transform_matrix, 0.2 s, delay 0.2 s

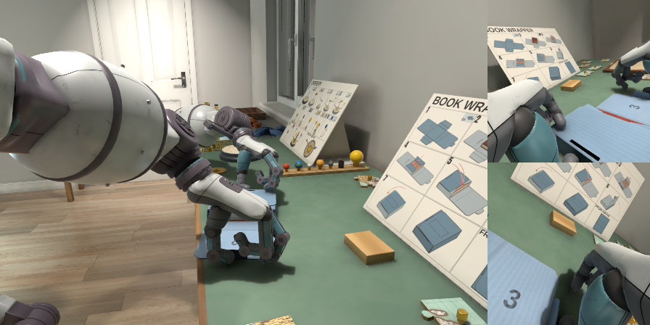R 746 -155 809, 4 -13 -99, 98 -21 7, 26, tips 24 26 134, 25 91 135, 9 55 93. L 777 132 828, -7 -52 -85, -78 56 -27, 27, tips 24 -26 133, 24 -92 135, 8 -54 93. Base. Camera 749 -667 1145, 0 96 -28, 100 -1 -3
right matrix: 0.213 0.976 0.039 0.746 0.970 -0.207 -0.130 -0.155 -0.119 0.065 -0.991 0.809; gripper: 0.026; thumb: 0.024 0.026 0.134; index: 0.025 0.091 0.135; middle: 0.009 0.055 0.093
left matrix: -0.619 -0.782 -0.073 0.777 -0.646 0.560 -0.519 0.132 0.447 -0.274 -0.852 0.828; gripper: 0.027; thumb: 0.024 -0.026 0.133; index: 0.024 -0.092 0.135; middle: 0.008 -0.054 0.093
base: 0.000 0.000 0.000

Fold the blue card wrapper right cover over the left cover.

right matrix: 0.225 0.974 0.037 0.747 0.967 -0.218 -0.135 -0.150 -0.124 0.067 -0.990 0.802; thumb: 0.023 0.027 0.133; index: 0.024 0.090 0.135; middle: 0.009 0.054 0.093
left matrix: -0.609 -0.787 -0.098 0.775 -0.649 0.566 -0.508 0.131 0.455 -0.246 -0.856 0.814; gripper: 0.025; index: 0.024 -0.087 0.136; middle: 0.008 -0.054 0.094
